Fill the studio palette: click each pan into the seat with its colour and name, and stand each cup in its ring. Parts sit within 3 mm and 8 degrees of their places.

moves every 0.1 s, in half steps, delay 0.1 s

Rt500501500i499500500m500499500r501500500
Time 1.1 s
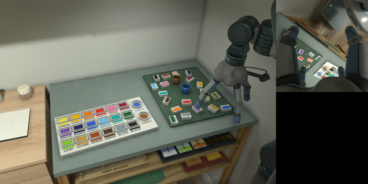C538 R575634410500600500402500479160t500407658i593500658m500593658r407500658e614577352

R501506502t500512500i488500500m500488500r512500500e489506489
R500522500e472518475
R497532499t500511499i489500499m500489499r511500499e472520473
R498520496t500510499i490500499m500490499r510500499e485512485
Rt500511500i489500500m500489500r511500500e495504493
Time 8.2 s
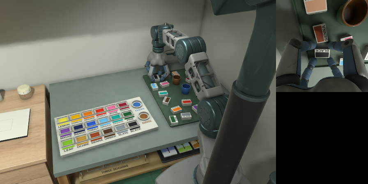C538 R525686526500600500444500417053t500464658i536500657m500536657r464500657e551610459

Rt500505500i496500500m500496500r504500500
Rt500503499i497500499m500497499r503500499
Rt500507497i490500496m500490496r510500496
Rt500511495i483500493m500483493r517500493
Rt500512495i483500493m500482493r518500493
Rt500511496
hold
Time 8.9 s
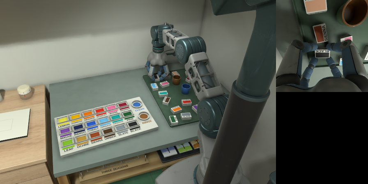C538 R525686526500600500444500417043t500470657i531500656m500531657r469500657e551610459

hold
R500476500
R498454496500502500500
R494450485500508500500
R489458468500516500500
R479470439500530500500
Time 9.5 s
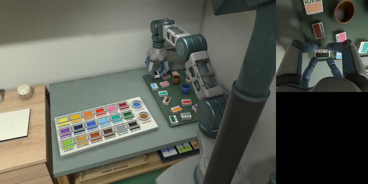C538 R524678524500600500441500420043t500470657i531500656m500531657r469500657e551607457

R471480413500542500500
R462490392497546499500
R459496383497548499500
R457498379498548501500
R456498377498548501500
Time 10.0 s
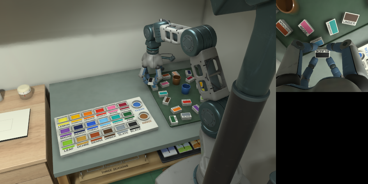C538 R516674498500600501414500449043t500470657i531500656m500531657r469500657e552591441

R456500377498548501500
R456500377497548499500
R457500379497548499500
R455500380498546501500
R454500378498546501500
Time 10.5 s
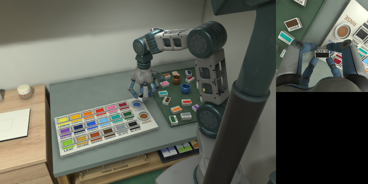C538 R505674466500600501400500491043t500470657i531500656m500531657r469500657e554581422

R458500381498548501500
R461500395497548499500
R467502414497546499500
R475504439498536501500
R487504462498522501500
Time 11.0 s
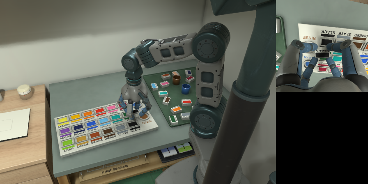C538 R495675438500600501406500533043t500470657i531500656m500531657r469500657e554578410

R495504483498510501500
hold
R498500501498500501500
R500498500
hold
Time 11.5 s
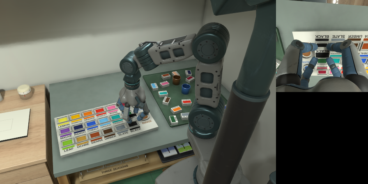C538 R494675435500600500408500540043t500470657i531500656m500531657r469500657e553577409

R500502500
R502516499
R504530498
R504532498
R502524499
R500516500
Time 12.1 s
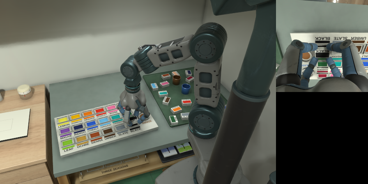C538 R495680434500600500408500540043t500470657i531500656m500531657r469500657e551578410

R500510500t500508497i488501496m499487495r513501495
Rt500503499i496500499m500496499r504500499
R500502500t500499500i501500500m500501500r499500500
R500500500t500497500i503500500m500503500r497500500
Rt500496500i504500500m500504500r496500500
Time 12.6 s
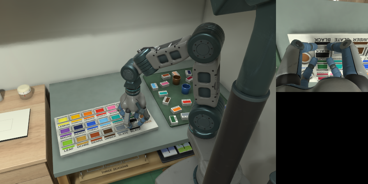C538 R495683434500600500408500540045t500469657i532500657m500533657r468500657e550578410

Rm500503500
Rr499500500
Rt500498500r499500500
R500498500i501500500r499500500
R500484500t500498500i502500500m500501500
R500472500t500505501i496500501m500495501r505500501
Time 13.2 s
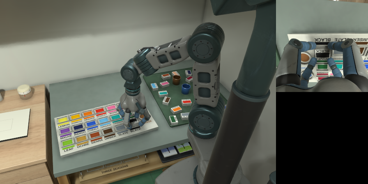C538 R495683434500600500408500540053t500464657i536500657m500536657r464500657e550578410

R499476498t500511501i489500501m500489501r511500501
R497488499t500511500m500489500r511500500
Rt500512500i488500500m500487500r512500500
Rt500504498i496500498m500495498r505500498
R502510499t500507497i490500496m500490496r510500496
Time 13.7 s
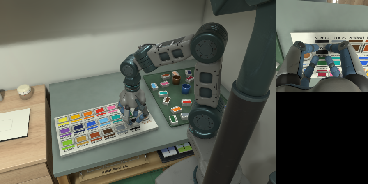C538 R494678434500600500408500540031t500475658i526500658m500525658r475500658e552578409

R502520499t500502499i497500499m500497499r503500499
R500528500t500506499i491500497m500492497r508500497
R500530500t500508497i488500495m500488495r512500495
R500534500t500509496i486500493m500486493r514500493
R494532502i490500495m500490495r510500495
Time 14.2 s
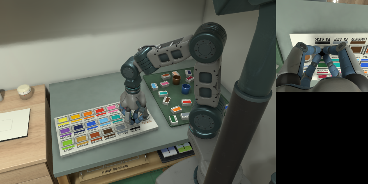C538 R495681434500600500408500540013t500483654i515500654m500515654r485500654e551578410

R491512504t500504500m500494497
R493494503i495500498r505500498
R493482503
R500472500r505500498
R500474500t500496501i502500500m500501500r498500500
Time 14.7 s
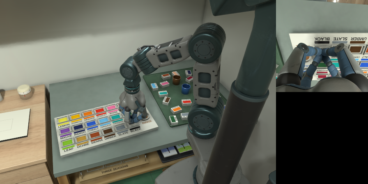C538 R494680434500600500408500539005t500487653i510500652m500511652r490500652e551578410

R501484502t500485503i516500504m500515504r484500504
R498492501t500478504i524500505m500524505r475500505
R500496500t500481503i523500504m500522504r477500504
Ri514500502m500514502r486500502
hold
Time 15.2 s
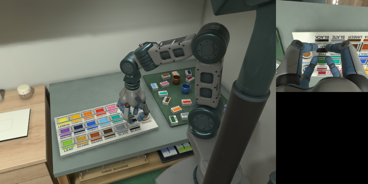C538 R494676434500600500408500539044t500467657i530500657m500530657r470500657e553577409

R500498500
R500482500
R501464502500498500500
R509458511500490500500
R520464527500478500500
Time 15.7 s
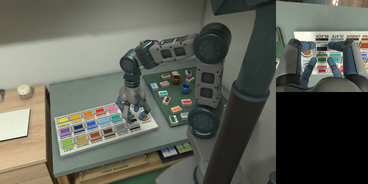C538 R494672434500600500408500539054t500463657i536500657m500536657r464500657e555577408

R536476552499460498500
R551486576502444499500
R564496593500436500500
R569504599500436500500
R570512603502434499500
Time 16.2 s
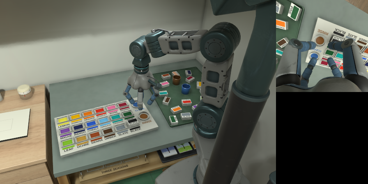C538 R505666450500600500400500500054t500463657i536500657m500536657r464500657e561577411

R570518603502434499500
R572524602502434499500
R570528601502434499500
R561530590502434499500
R550530575502438499500
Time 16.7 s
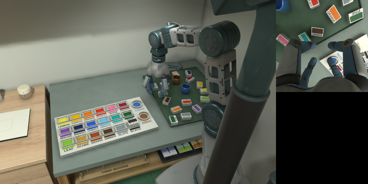C538 R524671477500600500418500443054t500463657i536500657m500536657r464500657e563581423

R534526551502452499500
R521520530502468499500
R508510514
hold
hold
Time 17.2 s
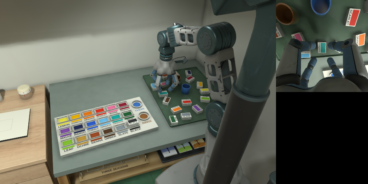C538 R532677490501600500444500417054t500463657i536500657m500536657r464500657e564584431

hold
hold
R499518498501498502500
R499534498
R499538498
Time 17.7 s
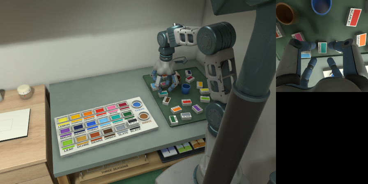C538 R532678490500600500445500417054t500463657i536500657m500536657r464500657e564585432

R500532500
R500524500
R500516500
R500508500
R500504500t500505500i496500500m500496500r504500500
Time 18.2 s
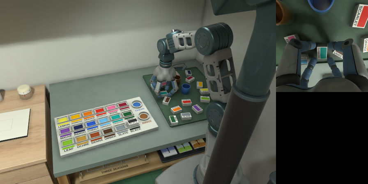C538 R532686490500600500445500417054t500463657i536500657m500536657r464500657e563586434

hold
Rt500505500i496500500m500496500r505500500
Rt500502500i499500500m500496500r505500500
Rt500502499i497500499m500497499r503500499
Rt500507497i489500496m500490496r510500496
Rt500511495i482500493m500483493r516500493
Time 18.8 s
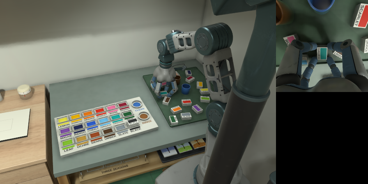C538 R532686490500600501445500417046t500468658i534500657m500533658r468500658e563586434

Rt500512496i481500493m500482493r518500493
R500496500r517500493
R500478500i483500493
R499460498500502500500t500510496
R493454494500512500500
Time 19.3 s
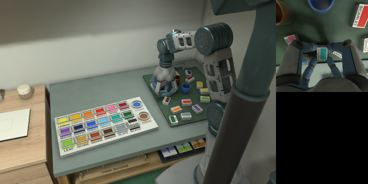C538 R532685490500600500445500417042t500470657i531500657m500531657r469500657e563586434

R485460489500524500500
R473472481498546501500
R462482470498564501500
R453492463500572500500
R447498459500574500500
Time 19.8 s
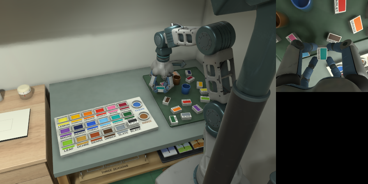C538 R527676486499600500421500438042t500470656i531500657m500531657r469500657e562583429

R445500460498574501500
R447500459498574501500e478498488
R447500459500574500500e479498487
R447500459500574500500
R446500457498574501500
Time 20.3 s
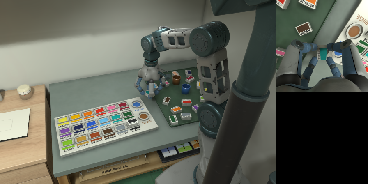C538 R512675475500600501400500502042t500470656i531500657m500531657r469500657e556581424

R447500459498574501500
R447498459498574501500
R447498459500574500500
R447500459500574500500
R447500459499574503500
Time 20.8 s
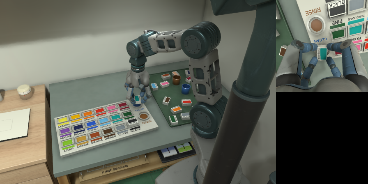C538 R498675463500600500424500565042t500470656i531500657m500531657r469500657e548580420

R447500459499574503500
R447500459500576500500
R447500459500576500500
R447500461500574500500
R455500464498574501500
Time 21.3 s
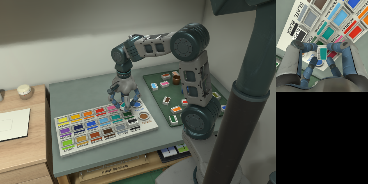C538 R484675452500600500483500599042t500470656i531500657m500531657r469500657e538580415

R462502470498570501500
R475504480501554502500
R484504487501536502500
R493502494500518500500
hold
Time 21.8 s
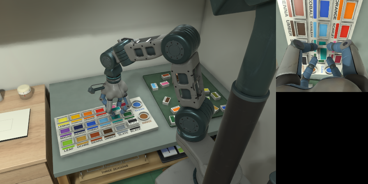C538 R475676445499600500536500593042t500470656i531500657m500531657r469500657e532580412

hold
hold
hold
R498514501
R499526503
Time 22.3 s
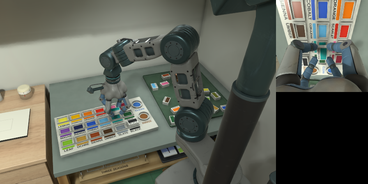C538 R474676445500600500538500592042t500470656i531500657m500531657r469500657e531580412

R499530503
R501522502
R500514500
R500510500500502500500t500507497i487500495m501487495r512500495
R500506500t500502500i496500499m500496499r504500499
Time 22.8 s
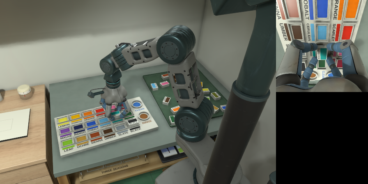C538 R474683445500600500539500592042t500470656i531500657m500531657r469500657e529581414

Rt500499500i501500500m500501500r499500500
Rt500497500i503500500m500503500r497500500
Rt500497500i503500500m500504500r496500500
Rr497500500
Ri502500500
Rt500498500r499500500
R500498500t500498500m500501500r498500500
R500484500t500498500i501500500
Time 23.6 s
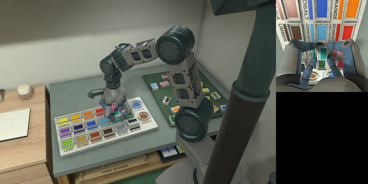C538 R474683445500600500539500592052t500465657i536500657m500536657r465500657e528581414

R500472500t500505500i495500500m500495500r505500500
R500476500t500511500i489500500m500489500r511500500
R500488500i489500500m500489500
Rt500511500i489500500m500489500r511500500
Rt500501499i498500499m500498499r502500499
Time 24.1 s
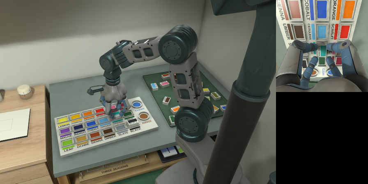C538 R474679445500600500539500592036t500473657i528500657m500528657r472500657e530581413

R500508500t500505498i492500497m500492497r508500497
R500520500t500501500i498500500m500498500r502500500
R500528500t500504499i494500498m500494498r506500498
R500534500t500507498i490500496m500490496r510500496
R500540500t500510496i485500493m500485493r515500493
